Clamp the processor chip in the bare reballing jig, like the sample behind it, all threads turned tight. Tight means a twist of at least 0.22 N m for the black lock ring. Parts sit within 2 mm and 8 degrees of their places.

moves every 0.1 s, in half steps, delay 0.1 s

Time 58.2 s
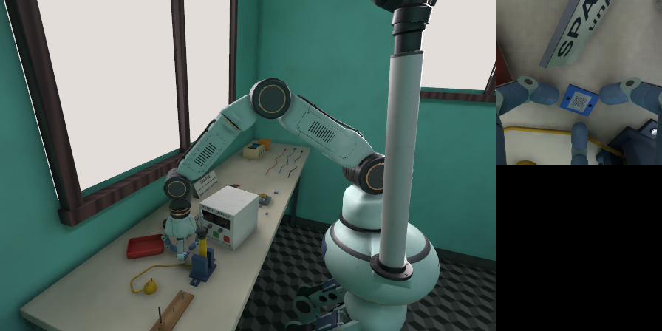C521 R451638408500600500594500467044t500470633i526515633m474515633e513514418

R500510500t500505500i495497500m505497500
Rt500503500i496498500m504497500
Rt500499499i498499499m501499499
Rt500500499i496498498m504498498
Rt500501499i495498497m505498497
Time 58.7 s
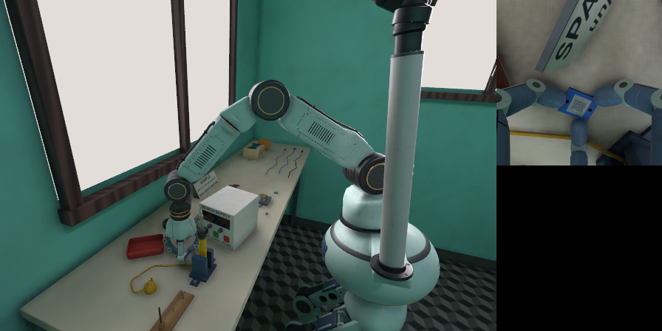C521 R451640408500600500594500467032t500477632i522512633m479512633e513515418

Rt500501499
hold
hold
R499488498
R496472493
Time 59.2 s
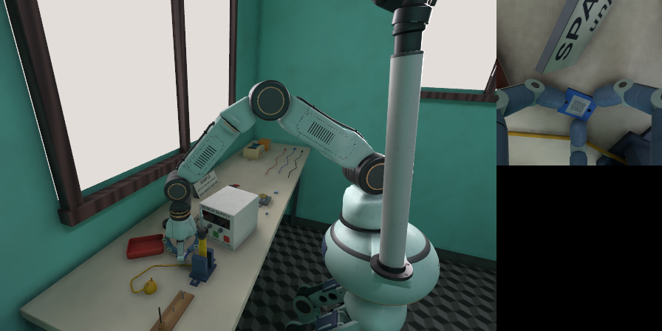C521 R451640408500600500594500467032t500476631i521511632m479511632e512515418

R486448479
R479426468500502500500
R485400475500508500500
R500384494500514500500
R526386528500522500500
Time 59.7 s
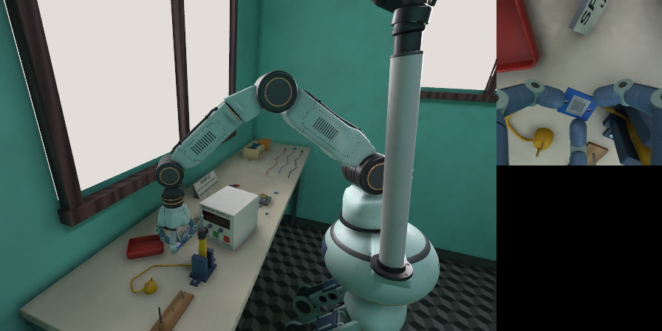C521 R448623403500600500593500464032t500476631i521511632m479511632e517508416

R548400558499530498500
R562422581499536498500
R570440594499542498500
R574456601500544500500
R577468604500544500500
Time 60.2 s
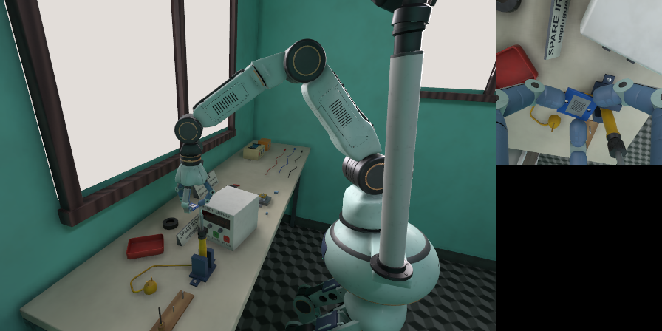C521 R461598419499600500579500438032t500476631i521511632m479511632e536489424

R580480607501544498500
R580488607501546498500
R577498606501546498500
R578506608501544498500
R578514608499544498500
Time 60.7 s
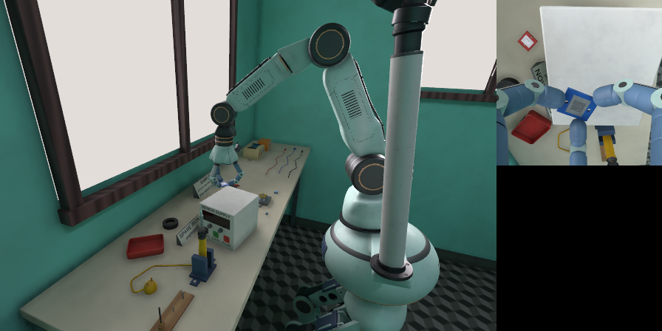C521 R482592447499600500546500411032t500476631i521511632m479511632e553480433

R576520608500544500500
R575528607502544499500
R575536607501544498500
R572548603501546498500
R569558598501544498500
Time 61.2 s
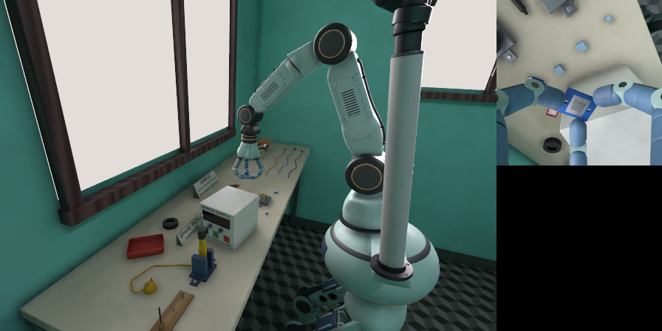C521 R504598476499600499506499400032t500476631i521511632m479511632e559478440

R565574591502544499500
R558588582502542499500
R542592559501536498500
R524586537502530499500
R511566518504520499500
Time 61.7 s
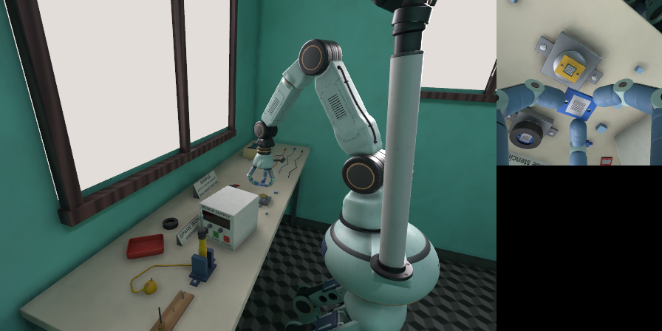C521 R520618498500600499467499406032t500476631i521511632m479511632e553487456

R505542505502512499500
R502520501
Ri495498497
hold
Rt500501500
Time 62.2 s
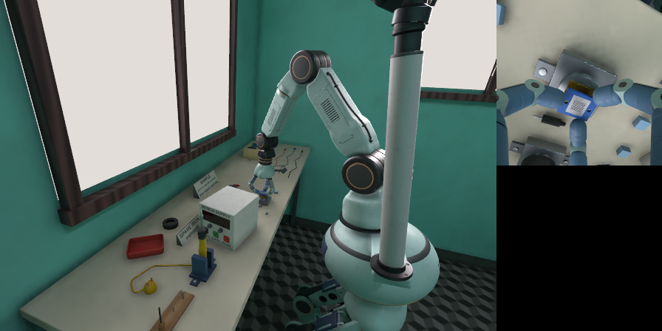C521 R521629501500600500457500410032t500476631i521511632m479511632e549492463

R499502498
R499504498
R499508498
R500508500i495499498
R500508500
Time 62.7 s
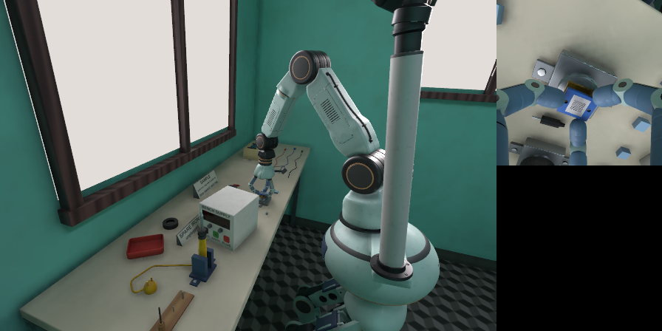C521 R521630500500600500457500410032t500476632i521511632m479511632e548493463

R500508500
R500506500
R500504500
hold
Rm506499497
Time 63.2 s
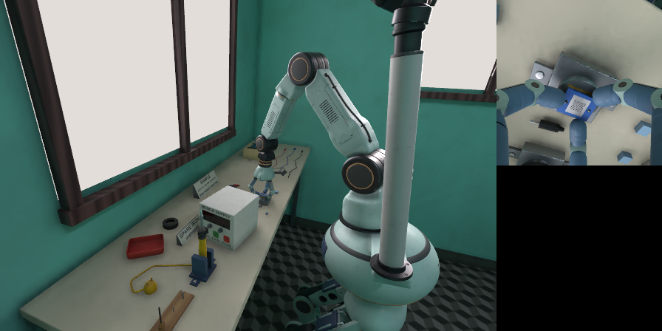C521 R521631500500600500457500410032t500476632i521511632m479511632e548494464

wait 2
Ri496499498m504499498
Rt500501500i499500500m502500500
Rt500499500i501501500m499501500
Rt500496500i503502500m497502500
Rt500494500i505503500m495503500
Ri504503500
Rm498502500
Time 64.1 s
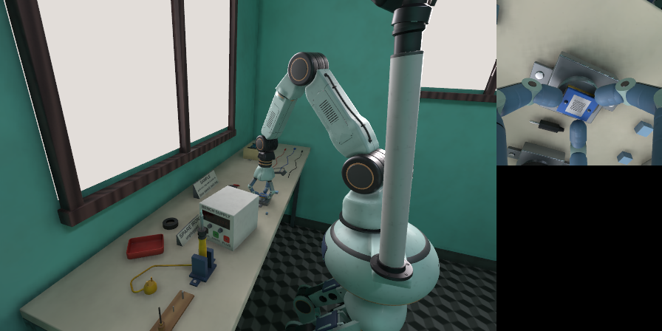C521 R521631500500600500457500410038t500473632i524512632m476513632e548494464

hold
R500498500t500500501i500501500m500501500
R500492500
R500484500
R498476501
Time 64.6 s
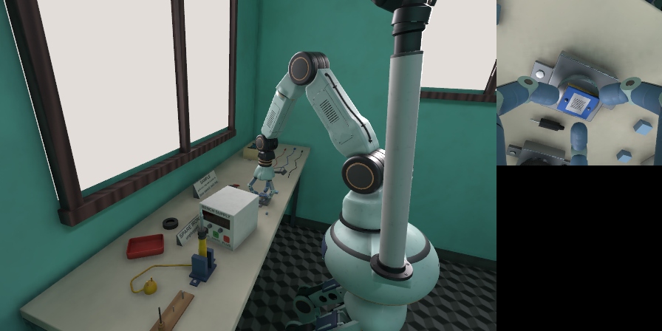C521 R521630500500600500457500410043t500470633i526515632m474515633e548493463

R496466499t500497501i505503504m495503504
R484442496t500494506i508505508m492505508
R467422494t500491508
R443414486
R422418479500502500500t500495503
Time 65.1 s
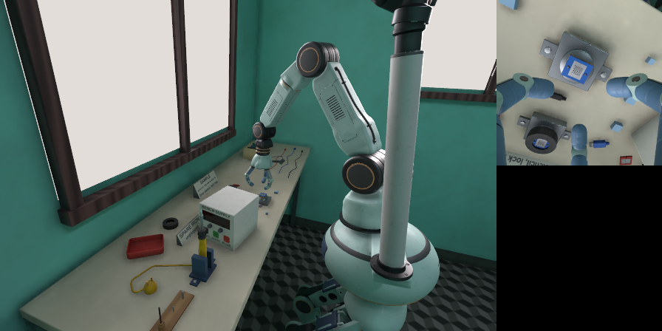C521 R516615499500600500457500410060t500463640i534519640m467519640e552487456

R408432472500504500500t500499501i500500501
R400448466500504500500
R394462459500504500500t500501499
R393474453498506501500
R391484448498506501500
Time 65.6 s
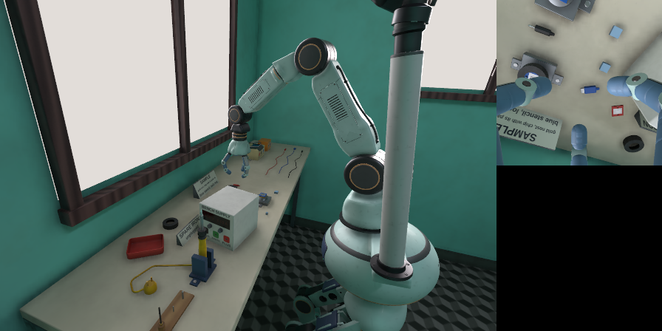C521 R489599490500600501454501411062t500461641i534520641m466520640e549486449

R393494445500506500500
R396506440501504502500
R399514435499504502500
R402522434499506502500
R406530433501506502500
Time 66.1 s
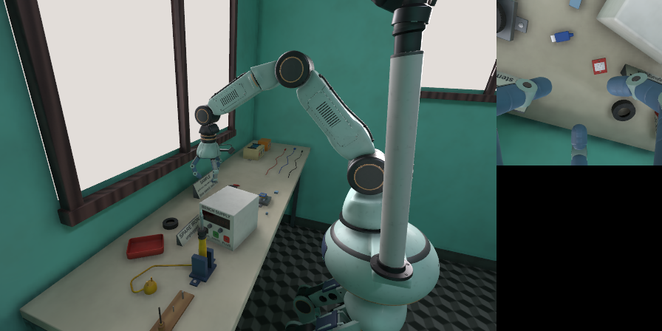C521 R461600474501600500449500414062t500461640i534520641m466520640e534495446

R410540430501506502500
R414550429499506502500
R422560431499504502500
R432568435501504502500
R444574444501504502500
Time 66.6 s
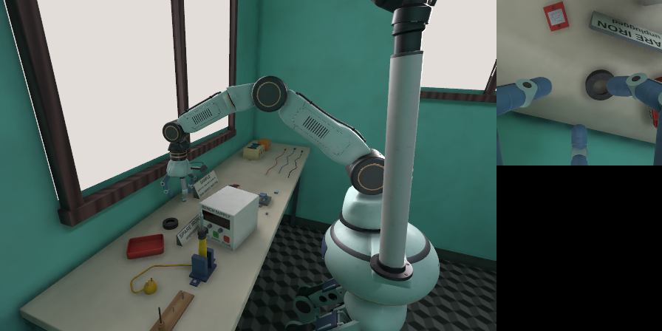C521 R437613455501600500445501416062t500461640i534520641m466520640e517513440

R457576455499504502500
R477562475
R492540492500502500500
R498520501
hold
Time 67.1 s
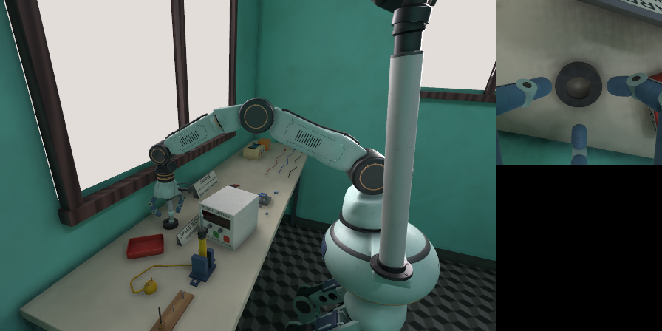C521 R429629447501600500443501418062t500461640i534520641m466520640e507528436

hold
hold
R502516499
R502532501
R501540502
R500534500t500502498i496497494m505497494
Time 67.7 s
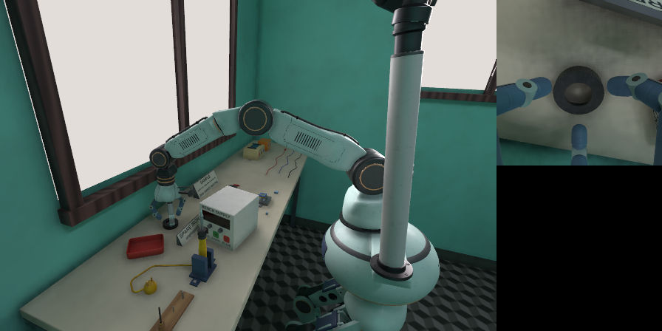C521 R430633447501600500443501418062t500461640i534520641m466520640e506530436

R502522499t500505494
R500508500499500502500i496498494m504498494
Rt500502497i500501500m499500500
R500500500500500500500t500503502i494497499m506497499
R500500500t500506502i488493496m512493496
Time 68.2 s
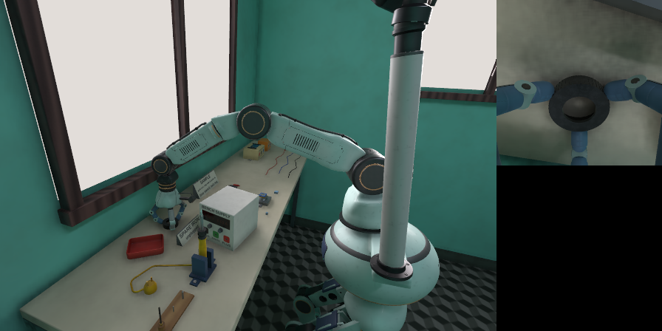C521 R430638447500600500443499418054t500465635i531518635m470518635e506533437

Rt500511500i484490493m516490493
R501496502t500512497m515492493
R503486503m514493494
R507472513500498500500
R521462542500488500500
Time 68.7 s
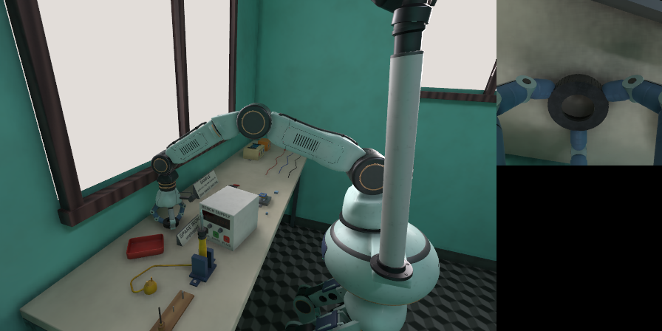C521 R430637448500600500443500418050t500465639i529516635m472516635e506532437

R539458572500474500500i486492494
R561466592500454500500
R577472598500436500500
R588478593499428498500
R595482587501426498500
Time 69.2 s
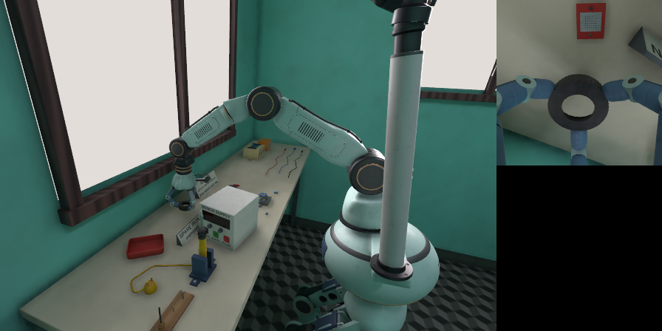C521 R443627467499600500473499404050t500465639i529516635m472516635e515518446

R601486577502428499500
R609488571500432500500
R614490564499454498500
R614492557501478498500
R618492548t500513495m513493495
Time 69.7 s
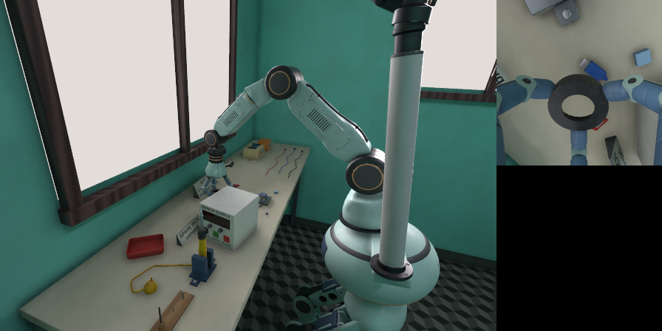C521 R472623488499600499532500405050t500465639i529516635m472516635e530503455

R620494541
R623496536
R626500531
R617506521
R602512513
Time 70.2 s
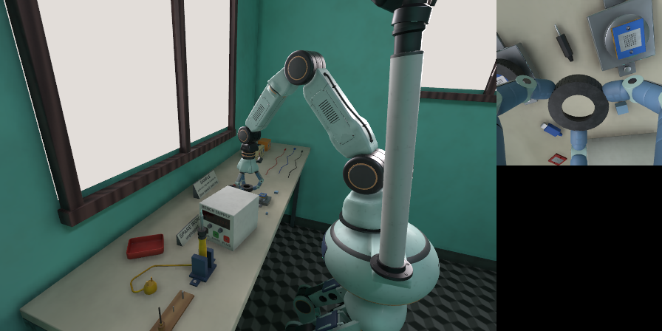C521 R505622499499600500535500406050t500466639i529516635m472516635e545492459

R568518507
R530524503
R508518500
hold
Rt500513494i487492495
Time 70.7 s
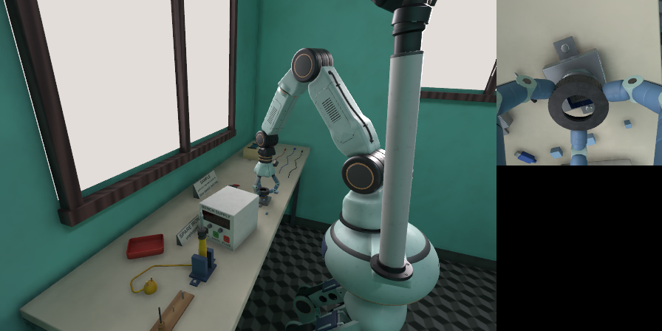C521 R521627501500600500535500406050t500466639i529516635m472516635e550491461

hold
hold
R500504500
R500508500
R500510500
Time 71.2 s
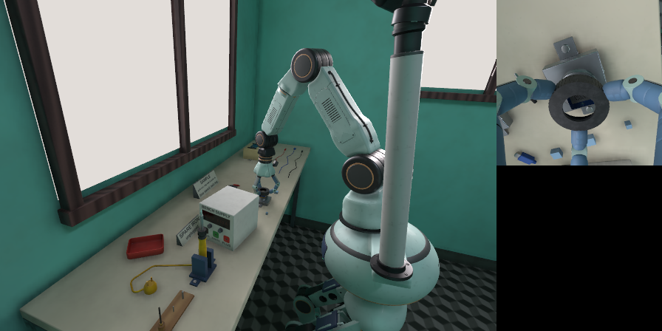C521 R521627501500600500535500406050t500466639i529516636m472516635e550491461

R500510500
R500512500
R500512500
R500510500
R500510500
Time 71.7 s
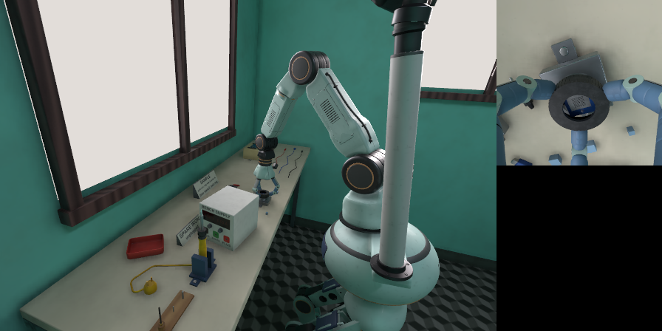C521 R521630501500600500535500406050t500466639i529516636m472516635e548493463

hold
hold
hold
R500500500500544500500
R500500500500588500500
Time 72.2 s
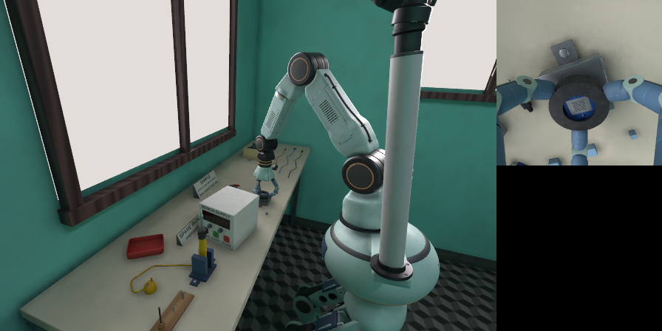C521 R521631501500600500535500406050t500466639i529517636m472517635e548494464

R500500500498604501500
R500502500498606501500
R500502500500608500500
R500502500500608500500
R500502500500608500500
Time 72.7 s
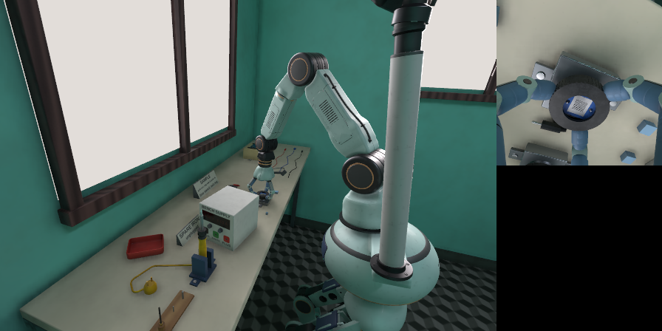C521 R521631501500600500446500416050t500466638i529517636m472517635e547494464

R500502500500606500500
R500502500500604500500
R500502500500606500500
R500502500500606500500
R499502498501606502500
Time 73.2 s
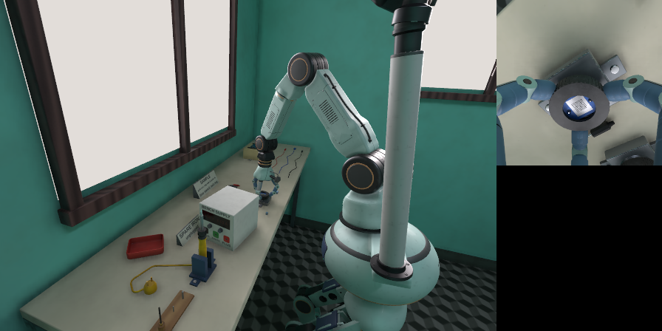C521 R521631501500600500400500501050t500466638i529517636m472517635e547494464

R499502498501608502500
R500502500500608500500
R500502500500608500500
R499502498500606500500
R500502500500606500500
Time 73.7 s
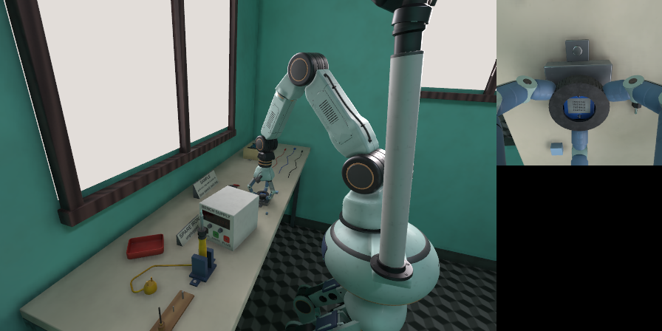C521 R521632501500600500447500585050t500467638i529517636m472517635e547494464

R500502500500606500500
R499502498500608500500
R500502500500606500500
R498502501500606500500
R498502501500608500500
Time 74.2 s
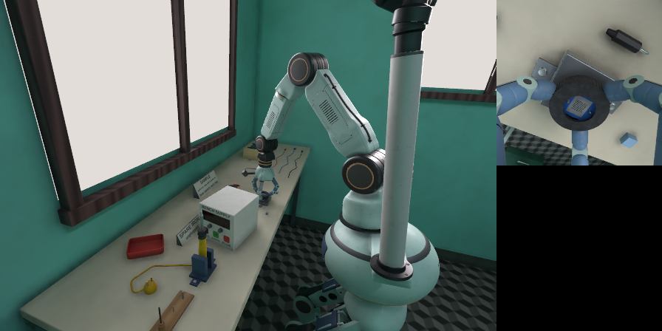C521 R521632501500600500544500590050t500467638i529517636m472517635e547494464

R500502500500606500500
R500502500500606500500
R500502500500606500500
R500502500500606500500
R498502501500608500500
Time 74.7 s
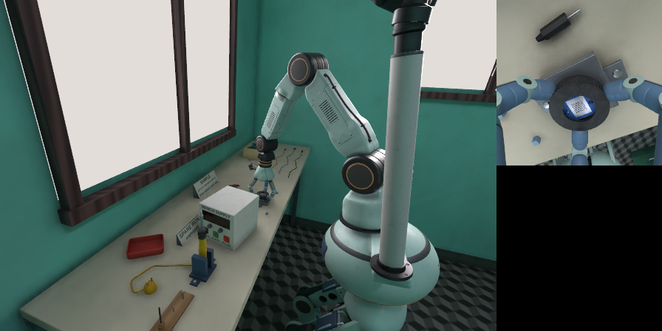C521 R521632501500600500599500511050t500467638i529517636m472517635e548494464

R500502500500604500500t500511495i490493497m510494497
R500502500500576500500t500503499i496498499m503498499
R500502500500540500500t500499501i501500501m499500501
R500502500500496500500t500497504i502501504m497501504
R500502500500454500500i502502505m497501505
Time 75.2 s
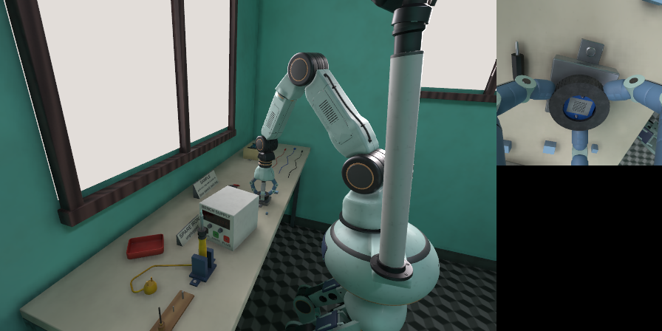C521 R521632501500600500579500439053t500465639i530517636m471517636e548494464

R499502502500422500500
R499500502500400500500t500498501
R500500500500390500500t500498500i501500500m499501501
R502500499500390500500t500498499m499501500
R500500500500390500500m499501500
